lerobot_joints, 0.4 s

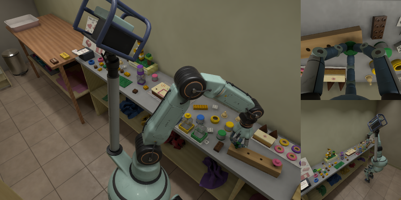R joints 32 14 105 7 53 -100, 375 -238 94, 0 0 -100, 44 90 0, 18, tips 0 -18 147, 13 7 147, -17 9 147. Torso joints 215. Base. Camera -363 -451 1001, 46 58 -67, 76 -65 -5
{"j1.pos": 32.1, "j2.pos": 14.2, "j3.pos": 105.1, "j4.pos": 6.9, "j5.pos": 52.5, "j6.pos": -99.9, "grip.pos": 13, "thumb_x.pos": 0.0, "thumb_y.pos": -17.8, "thumb_z.pos": 146.6, "index_x.pos": 12.9, "index_y.pos": 7.0, "index_z.pos": 146.7, "middle_x.pos": -16.7, "middle_y.pos": 9.4, "middle_z.pos": 146.5, "t1.pos": 214.8, "forward.pos": 0.0, "left.pos": 0.0, "turn_left.pos": 0.0}

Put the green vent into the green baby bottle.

{"j1.pos": 32.6, "j2.pos": 11.4, "j3.pos": 102.3, "j4.pos": 6.5, "j5.pos": 58.1, "j6.pos": -99.6, "grip.pos": 0, "thumb_x.pos": 0.0, "thumb_y.pos": -6.5, "thumb_z.pos": 142.4, "index_x.pos": 1.8, "index_y.pos": 1.0, "index_z.pos": 140.2, "middle_x.pos": -3.5, "middle_y.pos": 2.1, "middle_z.pos": 140.2, "t1.pos": 214.8, "forward.pos": 0.1, "left.pos": 0.1, "turn_left.pos": 0.0}
